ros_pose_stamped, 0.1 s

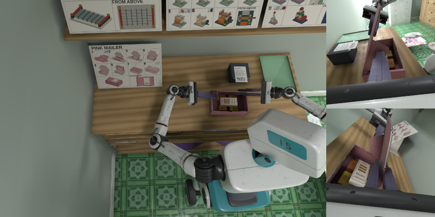R 481 -89 944, 27 92 -28, 89 -12 45, 9. L 476 68 932, -13 -94 -30, -99 14 0, 0. Base. Camera -40 438 2203, 35 -5 -93, -13 -99 0
right_pose: {position: {x: 0.4807, y: -0.0885, z: 0.9441}, orientation: {x: -0.505, y: -0.619, z: -0.553, w: 0.235}}
right_gripper: {position: 0.0095}
left_pose: {position: {x: 0.4764, y: 0.0677, z: 0.9323}, orientation: {x: 0.529, y: -0.609, z: 0.389, w: 0.444}}
left_gripper: {position: 0.0000}
base: {forward: 0.0000, left: 0.0000, turn_left: 0.000}

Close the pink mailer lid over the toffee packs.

right_pose: {position: {x: 0.4684, y: -0.0870, z: 0.9349}, orientation: {x: -0.461, y: -0.646, z: -0.581, w: 0.182}}
right_gripper: {position: 0.0002}
left_pose: {position: {x: 0.4683, y: 0.0677, z: 0.9193}, orientation: {x: 0.531, y: -0.609, z: 0.388, w: 0.443}}
left_gripper: {position: 0.0004}
